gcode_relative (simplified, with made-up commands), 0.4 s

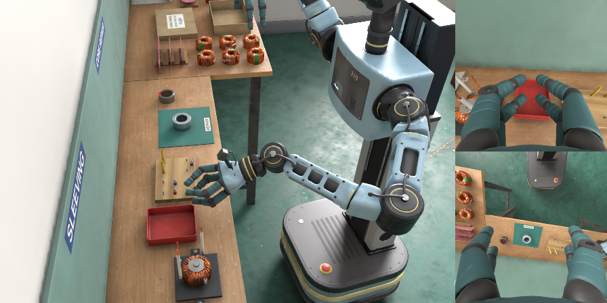R 372 -176 1192, 0 0 -100, 0 100 0, 112, tips 19 -66 131, 19 66 131, -19 66 131, -19 -66 131. L 646 221 942, 92 -11 -37, -12 -99 1, 14, tips 19 15 131, 19 -15 131, -19 -15 131, -19 15 131. Base. Camera 792 1031 1817, -21 -71 -67, -96 29 -1

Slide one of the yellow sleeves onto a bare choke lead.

T1 G91 G1 X0.0 Y-0.4 Z0.0
T2 G91 G1 X20.0 Y-93.6 Z-13.5 A-0.1 B-2.8 C-5.7 S13.7
